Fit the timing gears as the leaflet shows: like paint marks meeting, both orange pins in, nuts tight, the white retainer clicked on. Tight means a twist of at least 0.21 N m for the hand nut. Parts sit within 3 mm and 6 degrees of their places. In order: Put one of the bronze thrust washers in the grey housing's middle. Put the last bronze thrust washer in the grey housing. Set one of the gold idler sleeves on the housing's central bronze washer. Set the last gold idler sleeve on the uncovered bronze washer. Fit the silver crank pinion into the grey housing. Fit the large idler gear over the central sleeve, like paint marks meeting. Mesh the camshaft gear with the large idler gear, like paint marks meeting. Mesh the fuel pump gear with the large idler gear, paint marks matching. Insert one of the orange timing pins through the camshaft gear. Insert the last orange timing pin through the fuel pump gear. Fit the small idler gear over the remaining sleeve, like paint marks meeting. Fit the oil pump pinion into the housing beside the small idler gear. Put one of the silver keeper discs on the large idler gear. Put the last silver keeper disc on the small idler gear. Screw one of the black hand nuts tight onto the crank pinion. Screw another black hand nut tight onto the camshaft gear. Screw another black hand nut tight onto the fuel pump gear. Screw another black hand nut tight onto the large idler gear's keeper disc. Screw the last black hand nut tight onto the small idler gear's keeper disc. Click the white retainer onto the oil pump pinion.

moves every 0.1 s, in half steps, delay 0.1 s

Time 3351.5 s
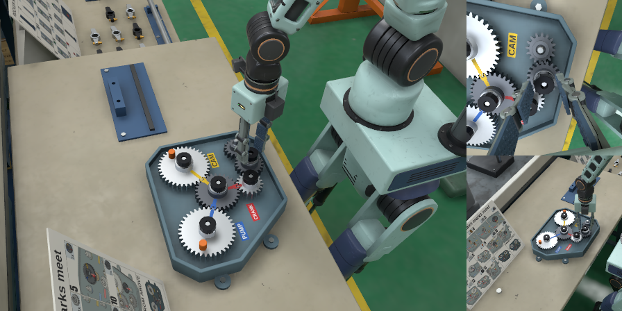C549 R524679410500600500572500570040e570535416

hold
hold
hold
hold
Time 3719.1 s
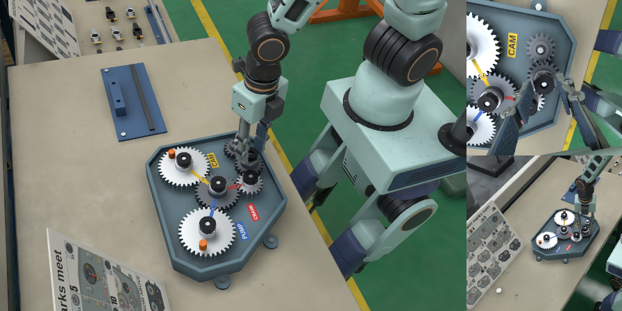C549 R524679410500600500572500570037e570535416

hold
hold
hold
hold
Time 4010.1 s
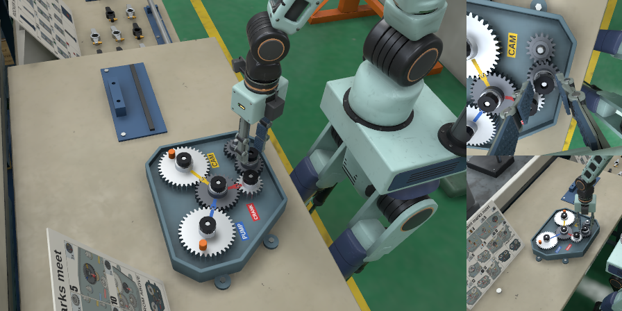C549 R524679410500600500572500570040e570535416

hold
hold
hold
hold
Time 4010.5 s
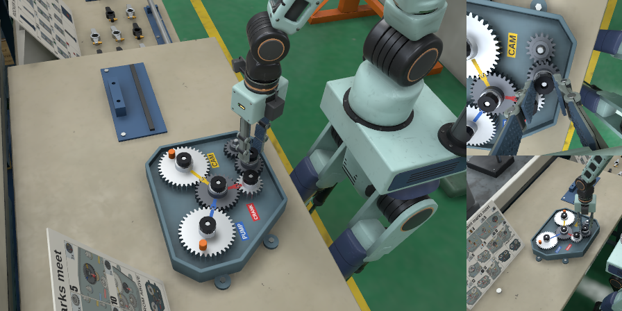C549 R524679410500600500572500570031e570535416

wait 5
R500500500500500500514
R500500500500500500509
hold
hold
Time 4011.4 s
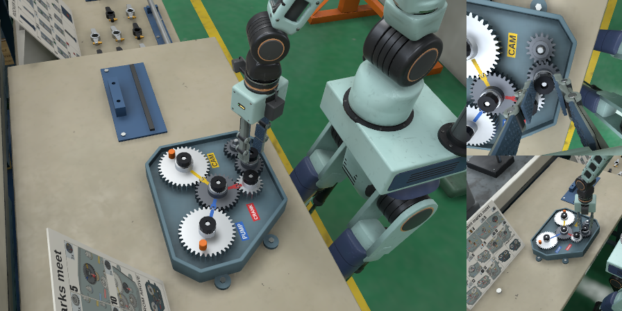C549 R524679410500600500572500570037e570535416

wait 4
R500500500500500500478
hold
hold
hold
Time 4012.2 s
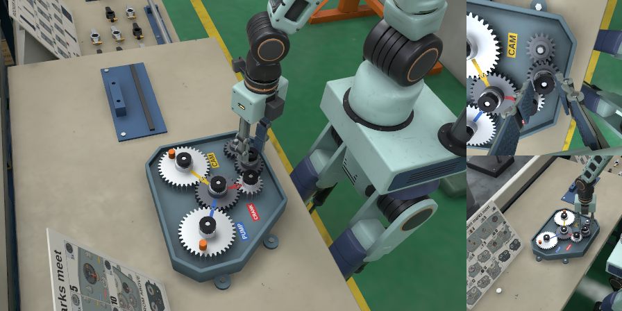C549 R524679410500600500572500570034e570535416

hold
hold
hold
hold
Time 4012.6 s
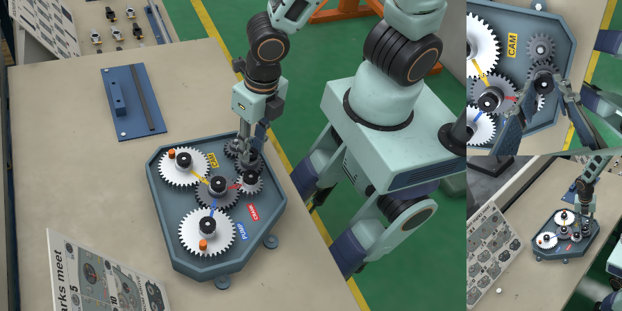C549 R524679410500600500572500570031e570535416

hold
hold
hold
R500500500500500500514
R500500500500500500509
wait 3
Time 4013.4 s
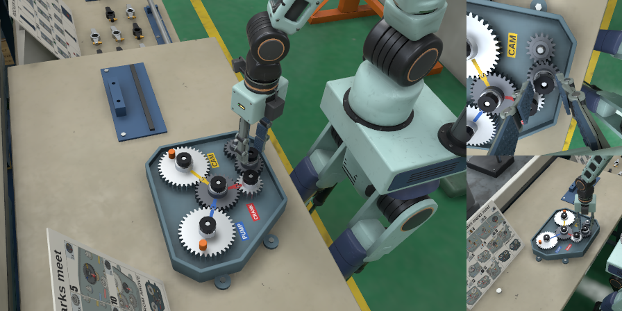C549 R524679410500600500572500570040e570535416

hold
hold
hold
R500500500500500500478
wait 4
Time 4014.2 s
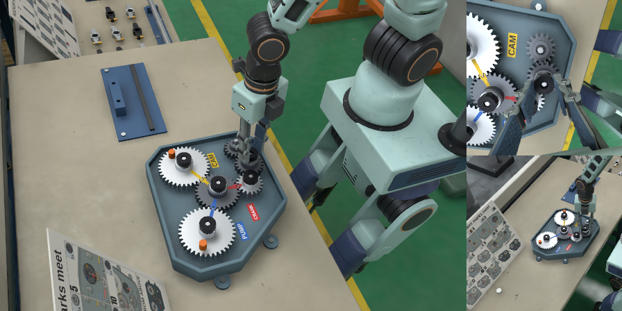C549 R524679410500600500572500570032e570535416

hold
hold
hold
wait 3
R500500500500500500514
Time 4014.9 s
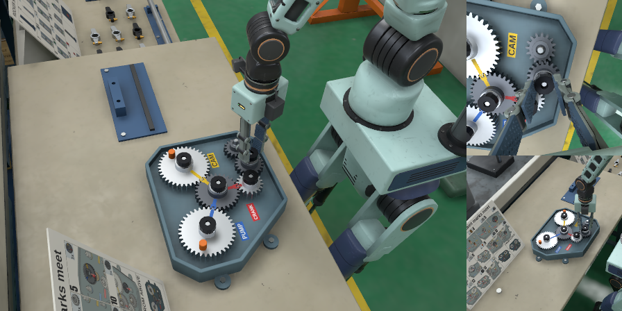C549 R524679410500600500572500570031e570535416

R500500500500500500509
hold
hold
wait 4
R500500500500500500478
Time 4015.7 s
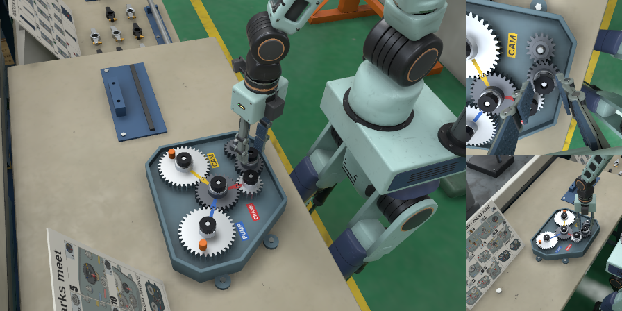C549 R524679410500600500572500570040e570535416

hold
hold
hold
hold
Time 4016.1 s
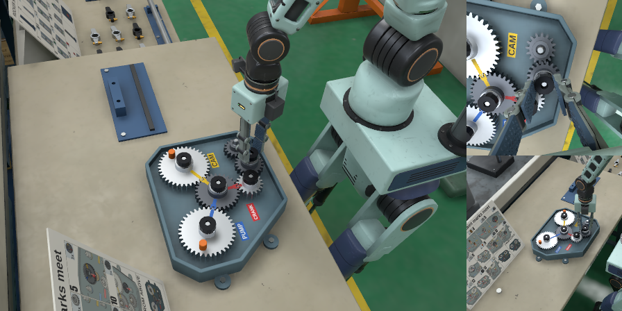C549 R524679410500600500572500570032e570535416

hold
hold
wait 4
R500500500500500500514
R500500500500500500509
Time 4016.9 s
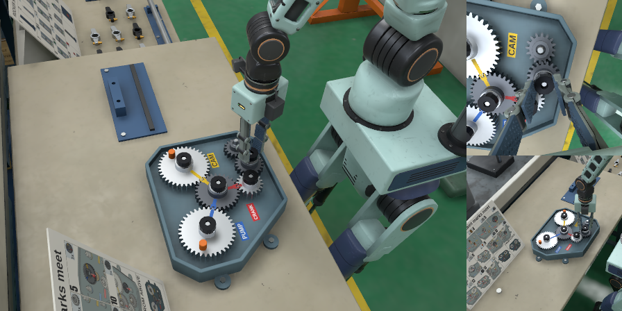C549 R524679410500600500572500570031e570535416

hold
hold
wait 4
R500500500500500500478
hold
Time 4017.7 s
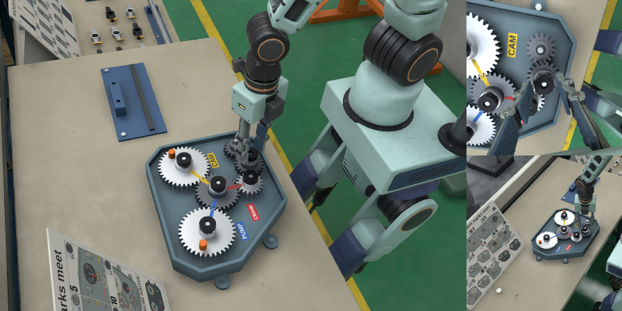C549 R524679410500600500572500570040e570535416

hold
hold
hold
hold
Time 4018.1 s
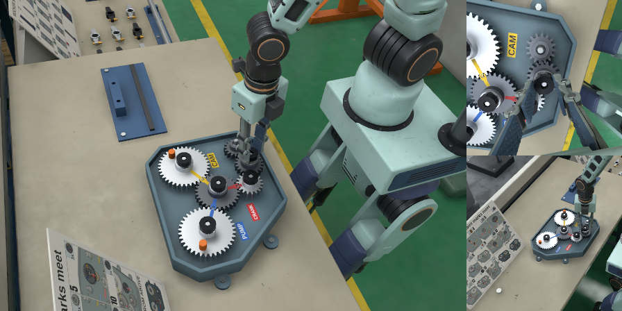C549 R524679410500600500572500570032e570535416

hold
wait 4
R500500500500500500515
R500500500500500500509
hold
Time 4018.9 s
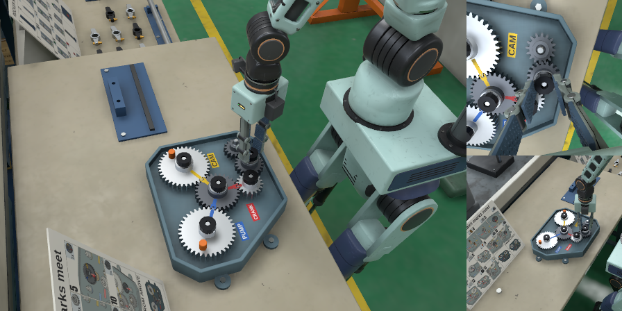C549 R524679410500600500572500570033e570535416

hold
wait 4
R500500500500500500478
hold
hold
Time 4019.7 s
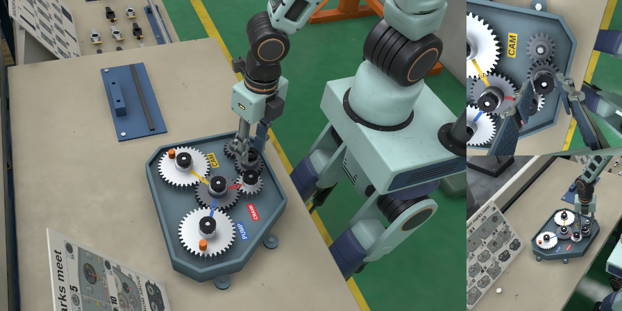C549 R524679410500600500572500570038e570535416

hold
hold
hold
hold
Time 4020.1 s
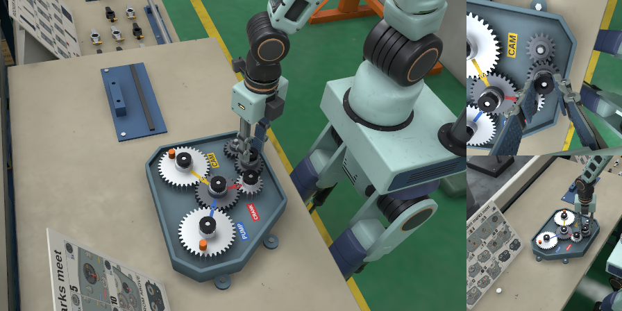C549 R524679410500600500572500570031e570535416

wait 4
R500500500500500500514
R500500500500500500509
hold
hold
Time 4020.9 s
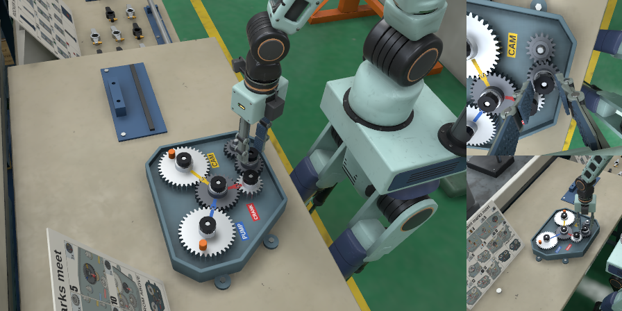C549 R524679410500600500572500570040e570535416

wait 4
R500500500500500500478
hold
hold
hold
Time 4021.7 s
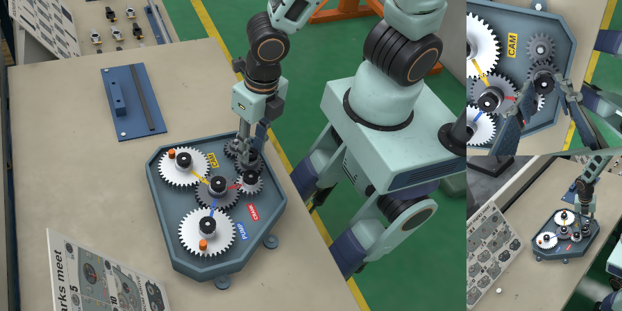C549 R524679410500600500572500570032e570535416

hold
hold
hold
hold
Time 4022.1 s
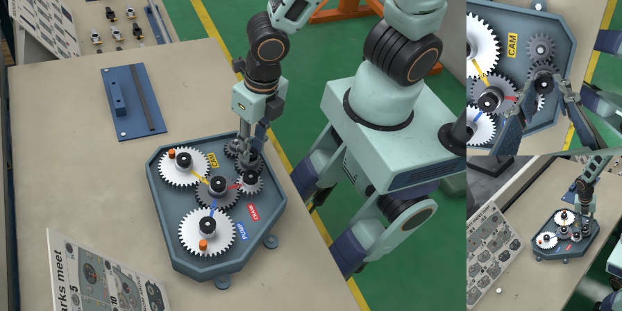C549 R524679410500600500572500570031e570535416

hold
hold
hold
R500500500500500500515
R500500500500500500509
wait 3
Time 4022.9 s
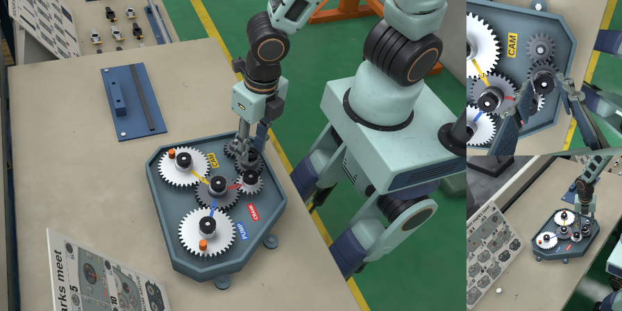C549 R524679410500600500572500570040e570535416

hold
hold
hold
R500500500500500500478
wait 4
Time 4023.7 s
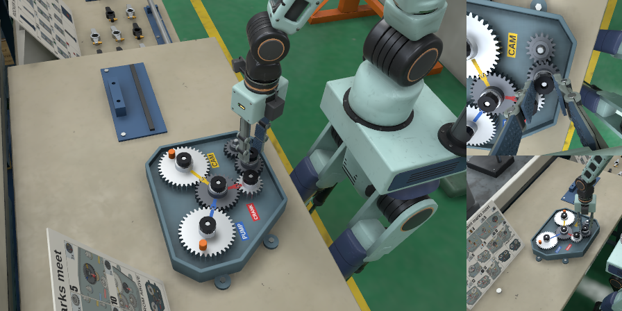C549 R524679410500600500572500570032e570535416

hold
hold
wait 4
R500500500500500500515
R500500500500500500509
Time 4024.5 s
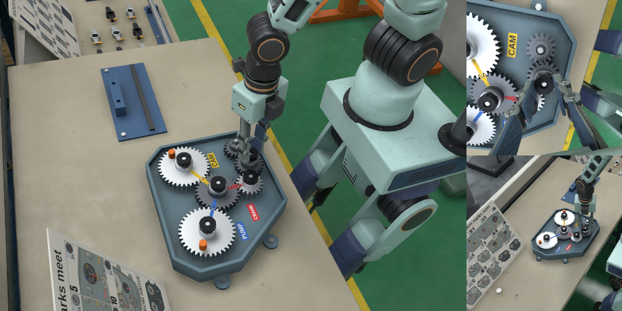C549 R524679410500600500572500570031e570535416

hold
hold
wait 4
R500500500500500500478
hold
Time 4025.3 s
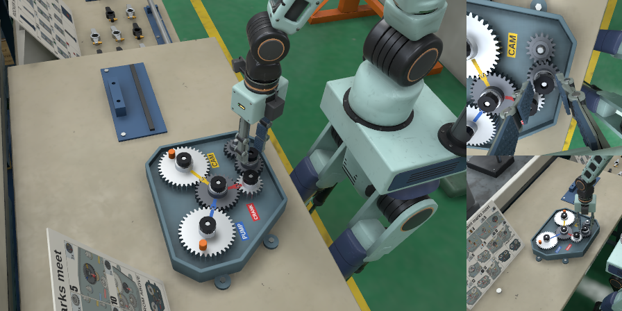C549 R524679410500600500572500570040e570535416

hold
hold
hold
hold
